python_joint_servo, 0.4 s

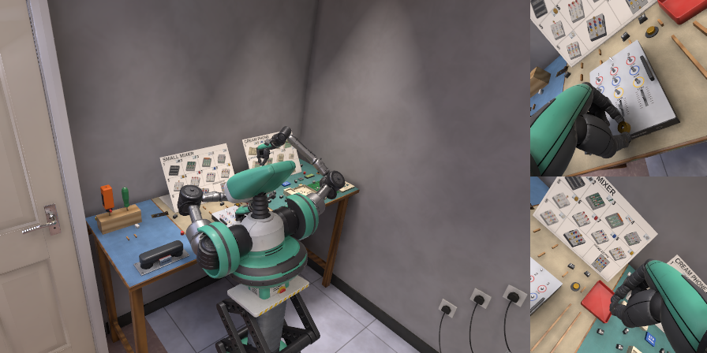R joints 131 79 -80 108 95 -90 21, 470 -335 292, 2 1 -100, 98 17 2, 0, tips 15 42 123, 17 53 125, 7 44 68, -10 41 61, -21 41 55. L joints 112 -8 -95 106 67 -101 122, 353 -158 48, 0 0 -100, -99 -17 0, 6, tips 15 -31 124, 16 -60 125, 7 -43 71, -10 -40 63, -21 -40 57. Torso joints 190. Base. Camera -785 764 1065, 66 -60 -45, -63 -77 8
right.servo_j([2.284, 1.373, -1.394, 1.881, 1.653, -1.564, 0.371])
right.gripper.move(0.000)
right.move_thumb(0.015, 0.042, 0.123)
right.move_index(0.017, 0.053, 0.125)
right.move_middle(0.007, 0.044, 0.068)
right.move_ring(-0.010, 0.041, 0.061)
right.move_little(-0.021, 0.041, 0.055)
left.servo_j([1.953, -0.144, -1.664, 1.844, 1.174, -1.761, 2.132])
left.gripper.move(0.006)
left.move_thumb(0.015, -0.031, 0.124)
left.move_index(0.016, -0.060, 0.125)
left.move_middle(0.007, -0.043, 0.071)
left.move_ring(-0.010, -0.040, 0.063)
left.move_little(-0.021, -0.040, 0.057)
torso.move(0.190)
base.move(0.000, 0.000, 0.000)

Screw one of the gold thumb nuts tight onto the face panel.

right.servo_j([2.286, 1.372, -1.392, 1.880, 1.653, -1.567, 0.371])
right.move_thumb(0.015, 0.045, 0.122)
right.move_index(0.018, 0.050, 0.125)
right.move_little(-0.021, 0.040, 0.055)
left.servo_j([1.919, 0.053, -1.654, 2.018, 1.025, -1.474, 1.663])
left.gripper.move(0.000)
left.move_thumb(0.016, -0.038, 0.122)
left.move_index(0.017, -0.051, 0.123)
left.move_middle(0.007, -0.043, 0.066)
left.move_ring(-0.010, -0.040, 0.058)
left.move_little(-0.021, -0.040, 0.054)
torso.move(0.189)
